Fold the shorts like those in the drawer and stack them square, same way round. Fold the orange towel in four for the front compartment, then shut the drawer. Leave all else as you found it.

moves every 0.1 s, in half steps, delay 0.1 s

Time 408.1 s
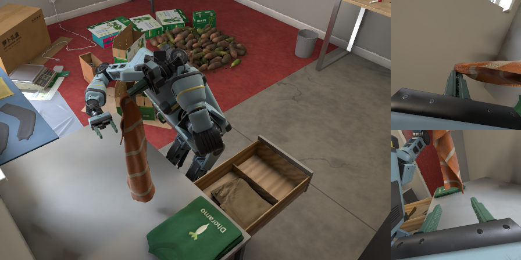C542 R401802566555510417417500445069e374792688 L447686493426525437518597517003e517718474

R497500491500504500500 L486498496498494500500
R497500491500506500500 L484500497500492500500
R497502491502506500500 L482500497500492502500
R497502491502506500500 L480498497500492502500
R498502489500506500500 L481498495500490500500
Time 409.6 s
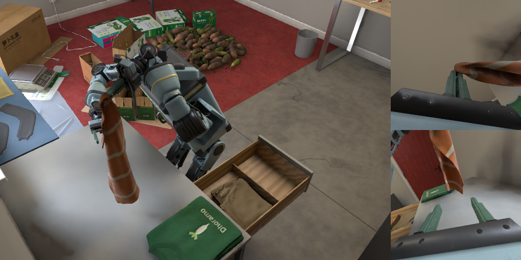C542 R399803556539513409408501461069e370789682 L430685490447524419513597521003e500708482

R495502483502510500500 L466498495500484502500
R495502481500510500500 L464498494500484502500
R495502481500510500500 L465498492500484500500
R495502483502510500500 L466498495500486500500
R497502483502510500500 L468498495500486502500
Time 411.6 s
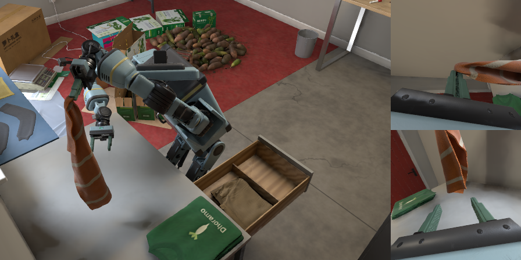C542 R395805541511517402401501489069e359769660 L401685484489524404503597524003e472698507

R499502494502504500500 L488500498
R499500494 L490500498500496502500
R501500496500502500500 L492500499500496502500
L494500499
R498500500
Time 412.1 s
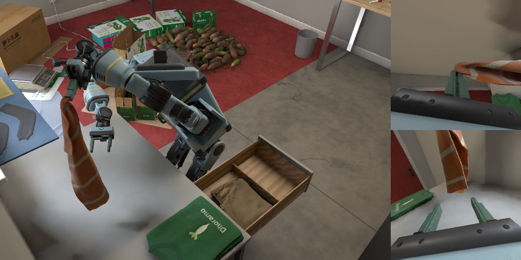C542 R395805539508518402400500492069e358768658 L398685483493524403501597524003e468699510

hold
hold
hold
hold
hold
hold
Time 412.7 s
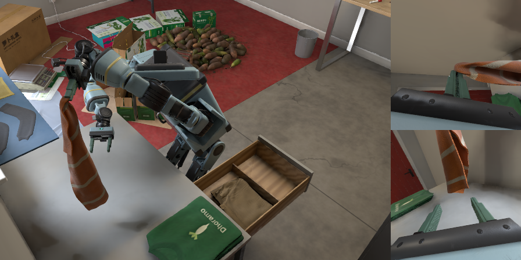C542 R395805539508517402400500492069e358768658 L398685483493524403501597524003e468699510

hold
hold
hold
hold
hold
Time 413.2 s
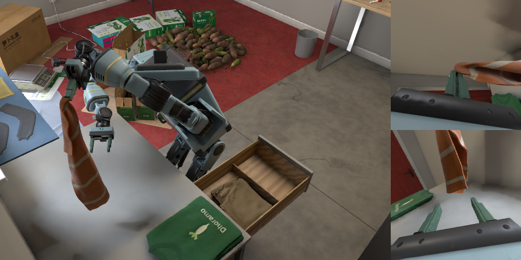C542 R395805539508517402400501492069e358768658 L398685483493524403501597524003e468699510

hold
hold
hold
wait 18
R495500493500496500500
R490500488500488500500
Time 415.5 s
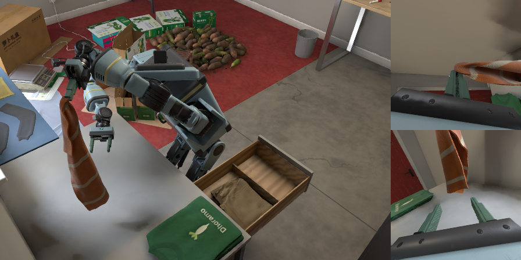C542 R395805539508517402400501492069e358768658 L398685483493524403501597524003e468699510

R483502481500482500500
R479502476498478500500 L500500500
R476502472500474500500
R472506471502472500500
R466506470500470500500e527604484
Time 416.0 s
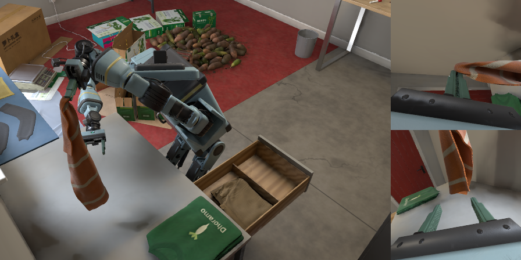C542 R389806533527517405404500473069e360777659 L398685483493524403501597524003e468699510

R464508470500468500500e526586462 Le503494507
R469502465498466502500e518554440
R478502458498468502500
R485504453498472502500
R488504449500474502500
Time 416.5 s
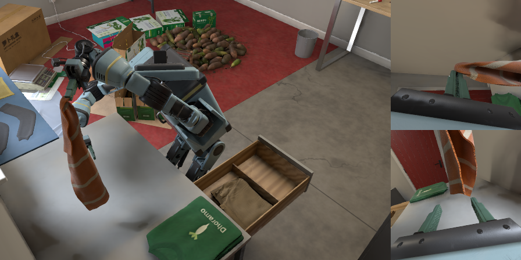C542 R381808523553517417416499446069e365796647 L398685484493524403501597524003e468698511

R489504452499476504500
R492504458499480504500
R493506467500484502500
R494504475500488502500
R496500485
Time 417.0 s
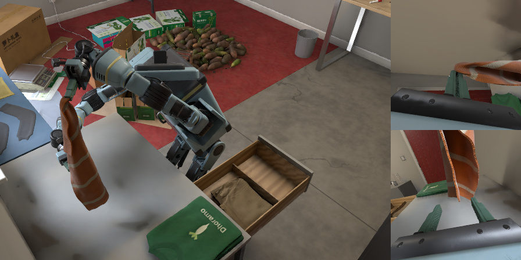C542 R379809512568518429428497431069e369795625 L398685483493524403501597524003e468698511

hold
R500500500500500500500
hold
R500500500500500500475
R503502496
R508502491
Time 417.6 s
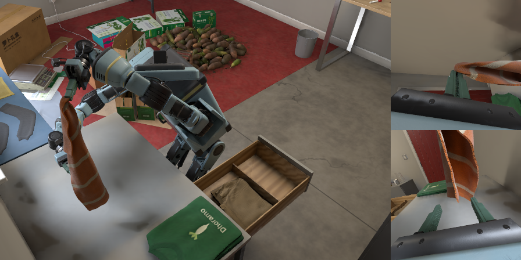C542 R379809511569518430429497430063e370794621 L398685483493524403501597524003e468698511

R515504484
R520506477
R524508474e509498479
R525506472
R524506474
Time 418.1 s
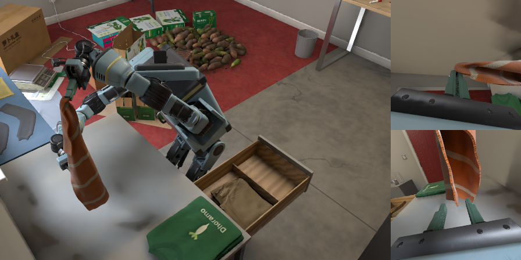C542 R383811507569518430429497430044e372794617 L398685483493524403501597524003e468698511

R524506474
R522506477
R517504482
R510502489
hold
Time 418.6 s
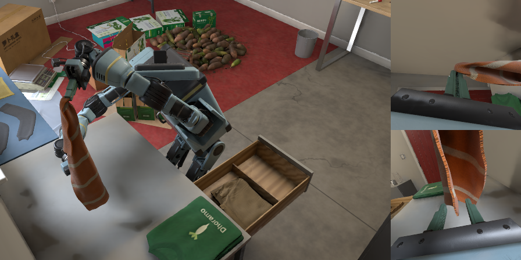C542 R389812500569518430429497430044e375795612 L398685483493524403501597524003e468698511

hold
R498500500500500500460
R500500500500500500460
R500500500500500500460
hold
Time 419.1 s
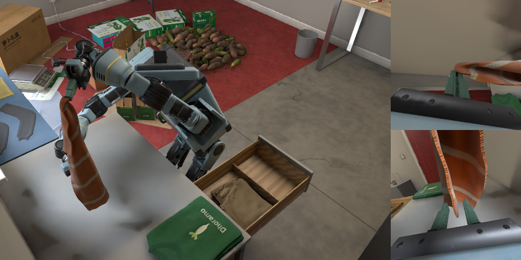C542 R389812500569518430429497430026e375795611 L398685483493524403501597524003e468698511

hold
hold
hold
hold
hold
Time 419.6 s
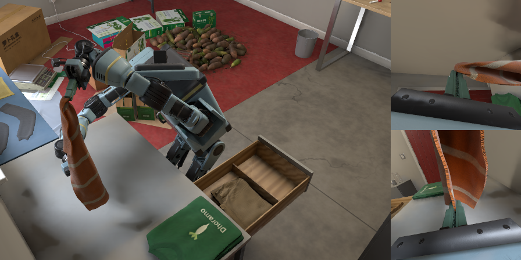C542 R389812500569518430429497430003e375795611 L398685483493524403501597524003e468698511

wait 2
R497496506502500502500 L500502500500500500500
R492490513502502502500 L500504498502502500500
R487486518503504505500 L500504498502504498500
R487484520503502507500 L502506498502506498500
R484482524505502507500e475476530 L502506498504506501500
R483480528505504507500 L503508496504508501500
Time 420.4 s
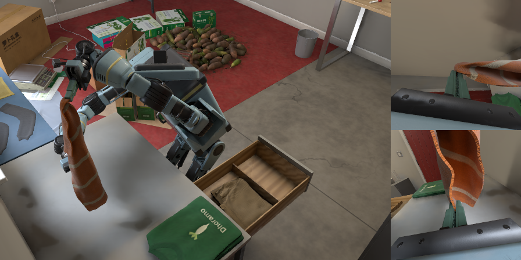C542 R387809503567522429428496431003e372793616 L398686483491526404503597525003e470699509

R481476531505504509500 L500508498504508499500
R479474533507504509500 L500508498504508499500
R476472535507504509500 L501510496506510499500
R476470539508504511500 L503512494506512499500
R473468542508506511500 L503514494507512497500
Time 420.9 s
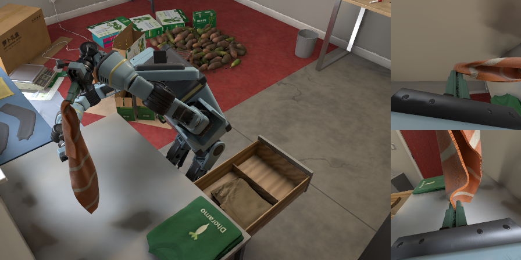C542 R381803511562531428426494434003e365786626 L398688482484530406506595529003e472699505

R470466546508506511500e476452549 L503514494507512497500
R468464550510506514500 L501514496509514497500
R467460552510506516500 L501514496509514497500
R465458553510508516500 L503516492509514497500
R463456557512508516500 L501518492509516497500
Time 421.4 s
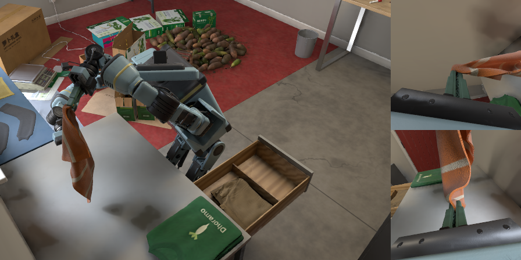C542 R373794524553544428423490437003e359774639 L399692481473536411512593534003e477701499

R462454559512508516500e493444554 L501518494509516497500
R462456559512508516500e496446550 L503518494509516497500
R462456559512508516500e499452544 L503516494511518498500
R462456559512508516500e502456541 L503518492511516496500
R463454557512508516500e505454543 L503518492509516495500
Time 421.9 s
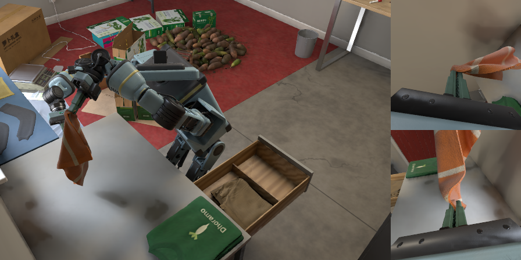C542 R363782540540559430420485442003e358761652 L399697479461544419520590539003e482705491

R465460555512508516500 L501522494509516495500
R466466549514508516500 L503528494511518496500
R468470546514506516500 L505534493511518494500
R471476540516506517500 L506544491512518490500
R474482536516506517500 L505548493512518488500e523522473
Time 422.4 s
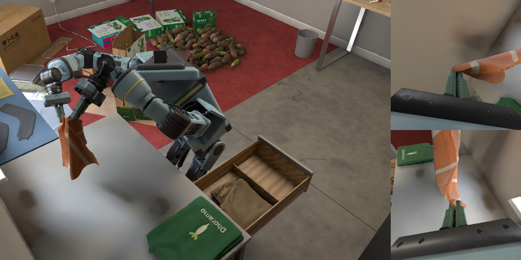C542 R353772554526572435419480445003e359751661 L400704477452552430530585543003e487710484

R477486533516506517500 L507552493512518488500
R477488531518506515500 L509554493514518488500
R477488531518506515500 L507558493514518486500
R477486531518506515500 L508558491512518486500
R477488531518506517500e508472503 L507556493512518486500
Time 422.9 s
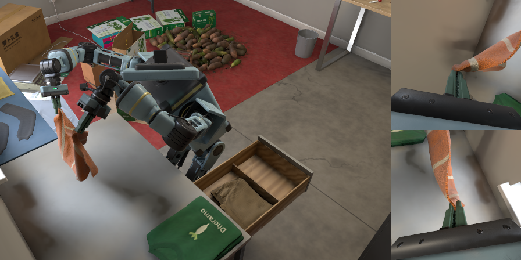C542 R347768563511584446419476446003e361744663 L402718475448565445546576546003e492717477

R479488531518506517500e508470501 L507556493514518486500
R481488529516506515500e508476503 L507556493514518486500
R479490527516506515500 L507554493512516486500
R482494523514506514500 L507554495512512486500e510520487
R485494520514506514500 L505554497512508486500e506516491
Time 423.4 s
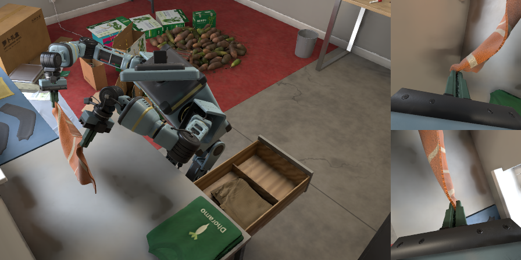C542 R341765571497592460420474446003e363737664 L404733473449577462562564545003e496726471

R489496517512506512500 L504552499512506486500e499514494
R490500513511504510500 L502552498511502483500
R490500511509504509500 L502544498508500485500
R492500509509504508500 L502542500508500485500
R495500507507504507500 L504538501508500487500
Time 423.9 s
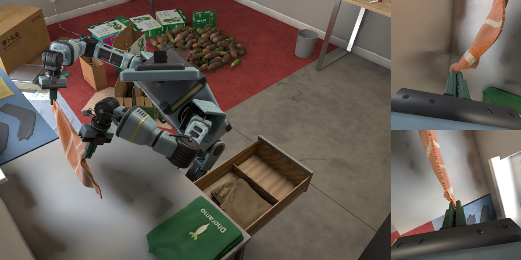C542 R338764575485594471420471447003e364734663 L405747473458587472572550548003e495730469

R495500507507504507500 L502536500508500489500
R495500507507502507500 L502534500508500489500
R495500505507502505500 L502532500508500489500
R495500505505502505500 L502528500506500491500
R495500505505502505500 L502526500505500493500
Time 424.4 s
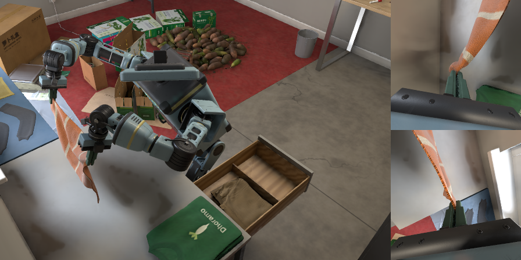C542 R336764577479595478421470447003e364732662 L405757473468592479577539551003e493733469

R497500506503502505500 L502522500505500493500
R497500504503502505500 L502520500505500493500
R497500504503502505500 L500516500503500494500
R497500504 L500512500503500496500
L500508500
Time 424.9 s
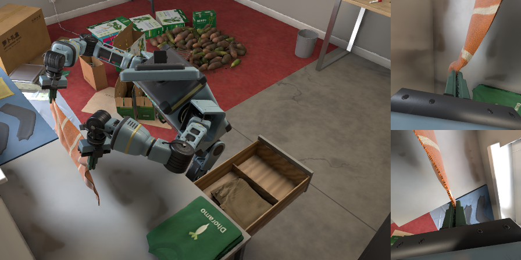C542 R336764578475595482421469447003e364732661 L406763473473595482579532553003e491735468

hold
hold
hold
hold
hold
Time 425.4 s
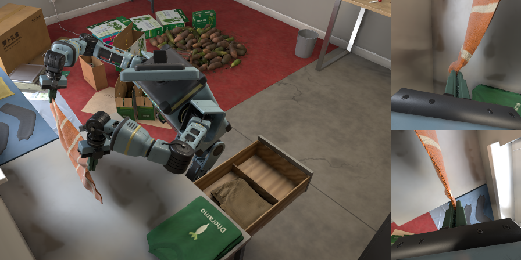C542 R335764579475595482421469447003e364732661 L405764473474595483579531553003e491736468

hold
hold
hold
hold
hold
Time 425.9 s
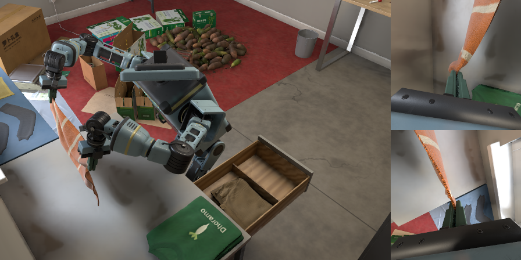C542 R335764579475595482421469447003e364732661 L405764473474595483579531553003e491736468

hold
hold
hold
hold
hold
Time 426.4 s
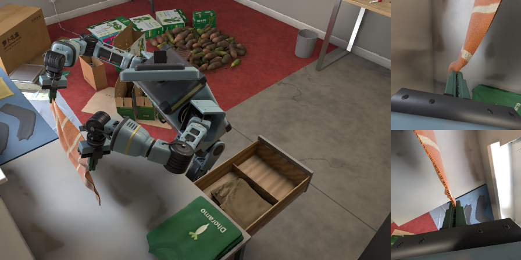C542 R335764579475595482421469447003e364732661 L405764473474595483579531553003e491736468

hold
hold
hold
hold
hold
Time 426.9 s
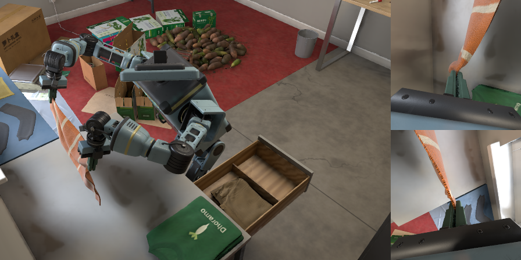C542 R335764579475595482421469447003e364732661 L405764473474595483579531553003e491736468

hold
hold
hold
hold
hold
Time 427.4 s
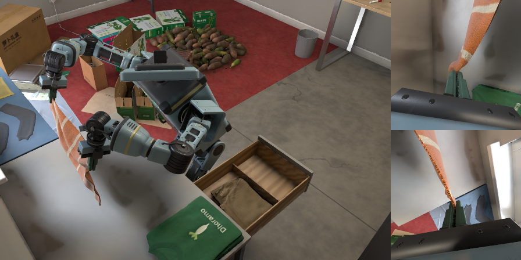C542 R335764579475595482421469447003e364732661 L405764473474595483579531553003e491736468

hold
hold
hold
hold
hold
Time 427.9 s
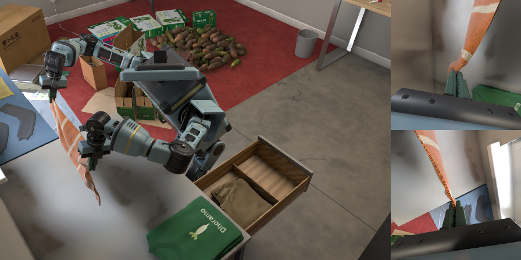C542 R335764579475595482421469447003e364732661 L405764473474595483579531553003e491736468

hold
R500504500 L502504498
R498508500500502502500 L502508498
R498512502 L500512498
R498514502500500502500 L500514500500500500500
R498516500 L500516500e509502497
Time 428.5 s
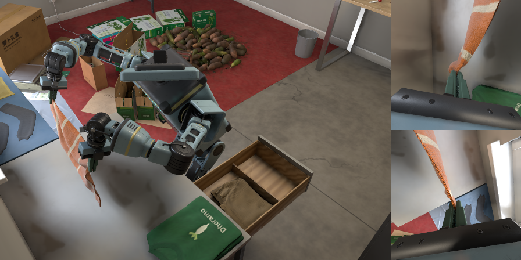C542 R335765579474595483421469447003e364732662 L406765473474595483579531553003e491736468

R500518500498500502500 L500518498500500502500
R500520500 L500520498
R498524502498500502500 L500526498498500502500
R500526502 L502526500
R503528505500500502500 L506526503
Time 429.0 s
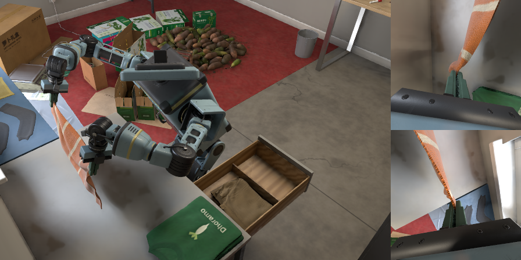C542 R335771579473594481421467448003e363735663 L406771472472594482578533553003e493738467

R511528508500500502500 L511526506
R517528511 L517528509500500502500
R522528516e503506521 L524530514
R525530518e504506525 L527530519
R529530521 L529530519500500498500
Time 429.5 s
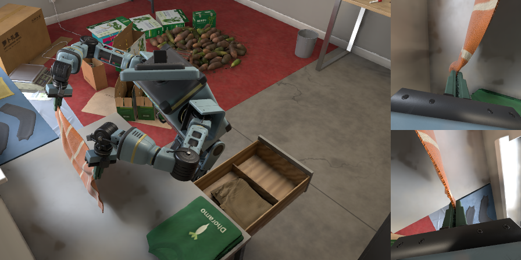C542 R338778581472594481422466448003e363738667 L409778474471594481578535552003e497742465

R529530521 L529530519e523506496
R527530519 L529530519
R527530519 L529530519
R529532521 L531534519502500498500
R531532521502500498500 L531532519503500496500
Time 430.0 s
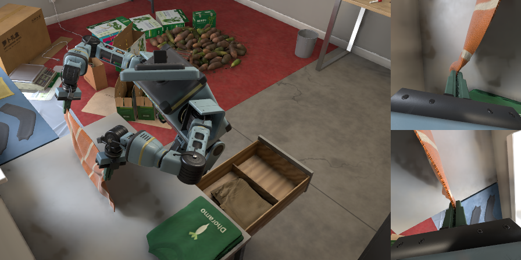C542 R346786586472594481422466448003e364741674 L417786480471594481578534552003e504745463

R533534521503500496500 L533532521503500494500
R535534524503500494500 L535534524503500494500
R537534524503500494500 L537534524503500492500
R537534524505500495500 L537534524505500493500
R537534524505500493500e504508515 L537534522505500493500
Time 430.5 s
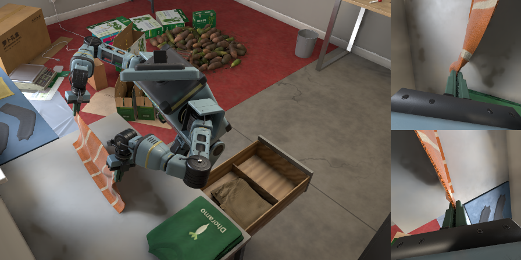C542 R355795593475595483421470447003e365745679 L426795486475595483579530553003e508749462

R536534526505500493500e505504517 L537534524505500493500
R537532524503500494500 L537532524505500493500
R535532524505500495500 L537532524505500493500
R535532524505500493500 L537532524505500493500
R533528523505500493500 L533528521503500492500e514502498
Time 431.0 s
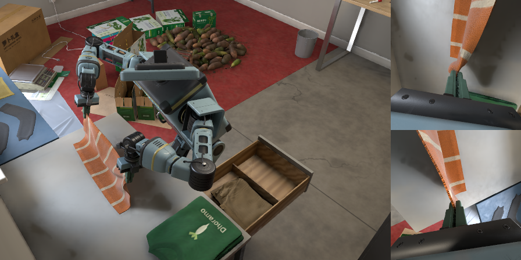C542 R365804599480597487419476446003e366747683 L436804492481597487581523554003e513752462

R531524523503502492500 L531524519503500492500
R529522521503500492500 L529520519505500495500
R527520519505500495500 L527520519505500495500
R526516516505500495500 L526516516503500494500
R524514516505500495500 L524514516503500494500
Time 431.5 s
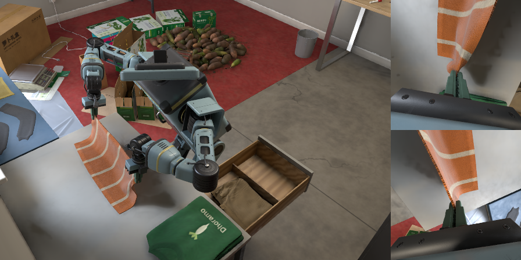C542 R373811605486599490418483445003e367750686 L444810498486599491582517555003e517754462

R522514516503500494500 L522514516503500494500
R520514513503500494500 L520514513503500494500
R518512513503500494500 L520512511503500494500
R517510511503500496500 L517510511
R515510510503500496500 L515510510503500496500
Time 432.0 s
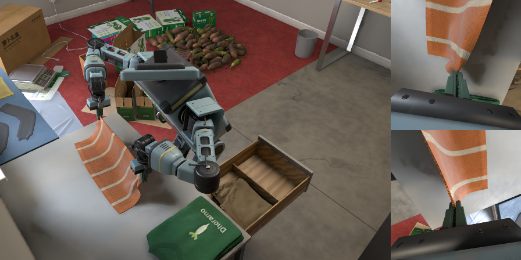C542 R379814609490599493417488445003e367752687 L450814502490599493582512555003e518756462

R513508508 L513508508
R511508508503500496500 L511506506503500496500
R511506508 L509506506
R509506506 L509506506
hold
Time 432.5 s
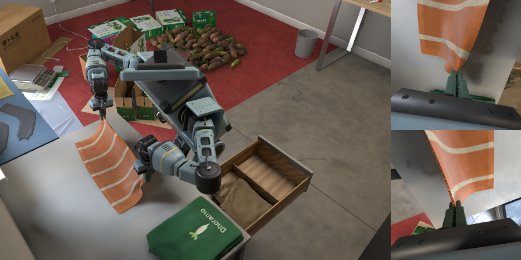C542 R382816611493600495417491444003e368753688 L453816504493600495583509556003e519757462

hold
hold
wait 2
R499498504
R497498508 L502498500502500498500
R494498509502500498500 L502496498
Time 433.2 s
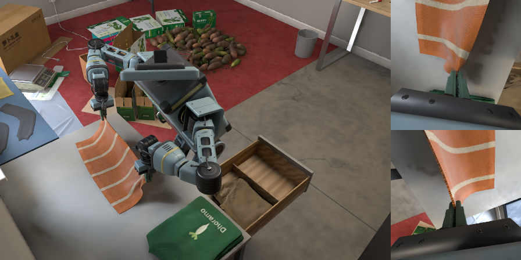C542 R383817611493600495417491444003e368754689 L454817504493600495583509556003e520757462

R494496511 L505496497
R494496513500500498500 L505496497500500498500
R494494515501500496500 L504496499503500496500
R498492512503500496500 L506492501
R501488506503500496500 L506488501503500496500
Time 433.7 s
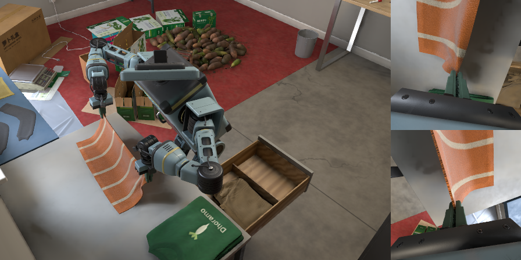C542 R381816615494600496417493444003e370754692 L455816504494600496583507556003e521757462

R503486505503500496500 L506486501
R503488505 L506488501501502496500
R501490504502500498500 L506490501501500496500
R502494502 L504494501
R500496502502500498500 L502498500500500498500
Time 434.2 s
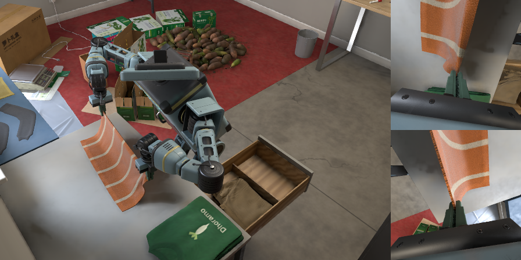C542 R382812616497600497417496444003e371753693 L456812504496600498583504556003e521756462

hold
R500500500
hold
hold
hold
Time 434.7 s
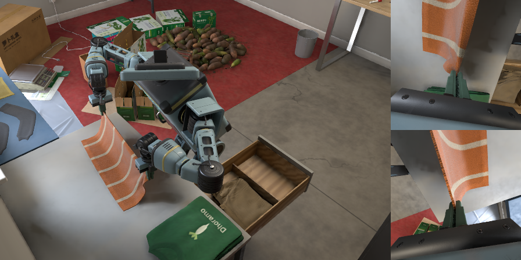C542 R382812616497600498417497444003e370753693 L456812504497600498583504556003e521756462

hold
R500500502
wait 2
R496502499502500498500 L496500497502500498500
R492506497503500496500e495494493 L493502495503500496500
R491508494503500494500 L491506492503500494500
R489508492505500495500 L489508490505500493500
R485510490505500493500 L485510490506500491500
